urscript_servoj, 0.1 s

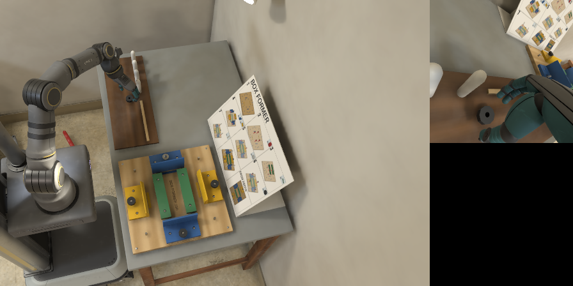R joints -78 38 -26 81 -14 71 108, 366 356 55, -8 9 -99, 67 -73 -12, 54, tips 13 6 104, 20 73 105, 5 73 105. Torso joints 432. Base. Camera 354 -593 1375, 20 44 -88, 97 -24 9
servoj([-1.3528, 0.6673, -0.4554, 1.4185, -0.2439, 1.2367, 1.8897])
rq_move(83)
set_thumb([0.013, 0.006, 0.104])
set_index([0.020, 0.073, 0.105])
set_middle([0.005, 0.073, 0.105])
set_torso([0.432])
set_base([0.000, 0.000, 0.0000])

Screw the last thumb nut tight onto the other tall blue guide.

servoj([-1.3507, 0.6932, -0.4503, 1.4344, -0.2396, 1.1994, 1.9047])
rq_move(141)
set_thumb([0.013, 0.018, 0.104])
set_index([0.020, 0.062, 0.105])
set_middle([0.005, 0.062, 0.105])
set_base([0.000, 0.000, 0.0001])
